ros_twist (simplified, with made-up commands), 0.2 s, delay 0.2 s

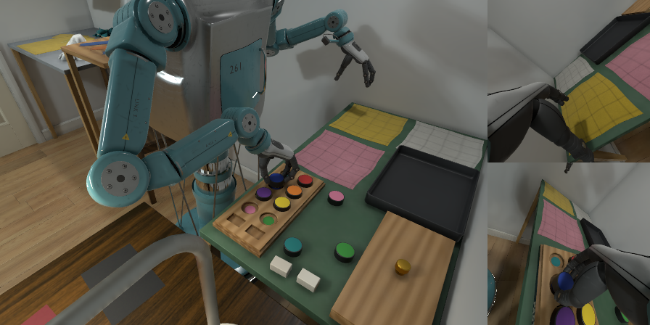R 303 -91 45, 0 0 -100, 67 74 0, 35, tips 15 21 124, 22 71 126, 4 71 125. L 333 460 144, 0 0 -100, -100 0 0, 96, tips 15 12 123, 21 -106 124, 4 -106 125. Base. Camera 554 -647 552, -43 67 -60, 84 54 -1

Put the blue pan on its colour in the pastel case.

right_twist: {linear: {x: 0.001, y: -0.002, z: -0.014}, angular: {x: 0.00, y: 0.00, z: 0.00}}
right_gripper: {position: 0.020}
right_thumb: {thumb_x: 0.005, thumb_y: -0.003, thumb_z: 0.000}
right_index: {index_x: 0.000, index_y: 0.000, index_z: 0.000}
right_middle: {middle_x: 0.000, middle_y: 0.000, middle_z: 0.000}
left_twist: {linear: {x: 0.000, y: 0.000, z: 0.000}, angular: {x: 0.00, y: 0.00, z: 0.00}}
left_gripper: {position: 0.096}
left_thumb: {thumb_x: 0.000, thumb_y: 0.000, thumb_z: 0.000}
left_index: {index_x: 0.000, index_y: 0.000, index_z: 0.000}
left_middle: {middle_x: 0.000, middle_y: 0.000, middle_z: 0.000}
cmd_vel: {linear: {x: 0.000, y: 0.000}, angular: {z: 0.00}}
